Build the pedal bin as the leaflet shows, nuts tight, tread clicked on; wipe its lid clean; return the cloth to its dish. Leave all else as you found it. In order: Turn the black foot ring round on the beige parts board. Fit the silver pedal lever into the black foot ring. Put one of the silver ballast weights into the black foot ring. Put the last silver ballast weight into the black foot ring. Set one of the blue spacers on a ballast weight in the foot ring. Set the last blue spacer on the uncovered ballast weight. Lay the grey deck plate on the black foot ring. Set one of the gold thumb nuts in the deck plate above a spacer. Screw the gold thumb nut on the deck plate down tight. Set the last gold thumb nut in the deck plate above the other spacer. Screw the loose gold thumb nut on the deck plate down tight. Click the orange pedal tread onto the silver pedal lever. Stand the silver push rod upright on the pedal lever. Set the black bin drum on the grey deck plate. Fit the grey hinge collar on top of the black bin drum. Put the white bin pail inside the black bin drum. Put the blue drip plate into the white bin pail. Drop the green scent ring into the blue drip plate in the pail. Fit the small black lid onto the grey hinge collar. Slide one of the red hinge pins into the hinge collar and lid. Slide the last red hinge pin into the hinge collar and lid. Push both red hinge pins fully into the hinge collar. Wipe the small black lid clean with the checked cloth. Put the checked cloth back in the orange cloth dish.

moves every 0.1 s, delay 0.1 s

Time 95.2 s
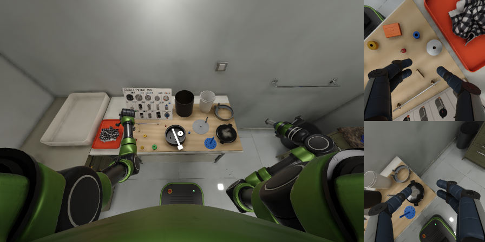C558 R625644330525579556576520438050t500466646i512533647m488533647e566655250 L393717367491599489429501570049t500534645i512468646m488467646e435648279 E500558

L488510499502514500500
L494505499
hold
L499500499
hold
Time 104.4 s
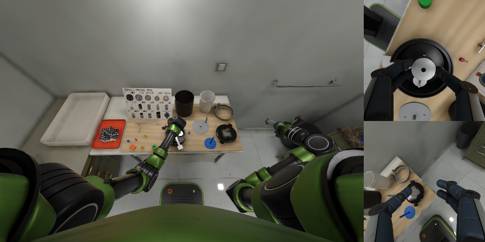C558 R625644330525579556576520438050t500466646i512533647m488533647e565655250 L480715357488599493454501589039t500528644i512471647m488472646e457652268 E500558

L493504497499500500500
L493504497
L494503497499500499500
L494503496499500499500
L494503496
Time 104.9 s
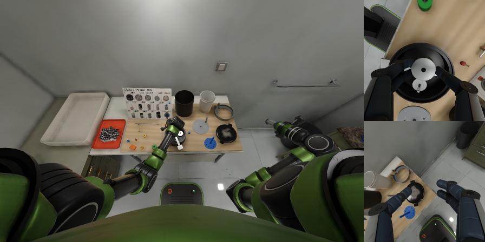C558 R625644330525579556576520438050t500466646i512533647m488533647e565655250 L478717356489599492454502589039t500528644i512471647m488472646e456652267 E500558

L494504496499500499500
L495504497
L497505498
L498506499
L499506499
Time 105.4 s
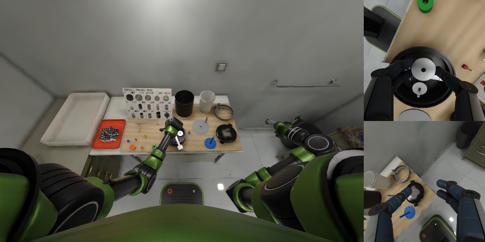C558 R625644330525579556576520438050t500466646i512533647m488533647e566655250 L476719355490599490454504589039t500528644i512471647m488472646e455652266 E500558

L499506499
L499506499
L499506499
L499506499
L499506499
